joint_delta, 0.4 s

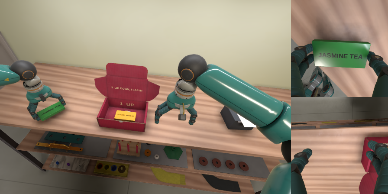R joints 110 74 -59 107 99 -101 -30, 503 -218 151, 4 0 -100, 0 100 0, 113, tips 0 -66 145, 12 64 146, -12 64 147. L joints 116 81 -92 90 -83 76 -4, 573 355 38, 5 5 -100, 78 -62 1, 104, tips 0 63 146, 12 -58 147, -12 -58 147. Torso joints 354. Base. Camera 174 -112 578, 71 2 -70, 9 -99 6

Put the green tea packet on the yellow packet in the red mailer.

R500500500500500500500501t500500500i500500500m500500500 L552509533494524580477486t500490502i500508501m500508501 B500500500
